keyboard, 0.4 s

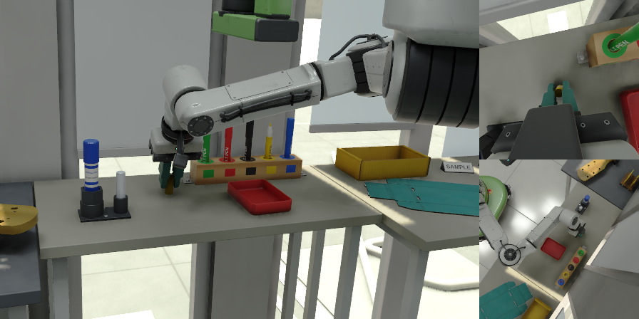R -119 389 1082, -16 91 39, 93 0 36, 16. Camera 420, 2 30 95, 100 -7 0

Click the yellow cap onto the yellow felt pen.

> d19 r27 s2 x16
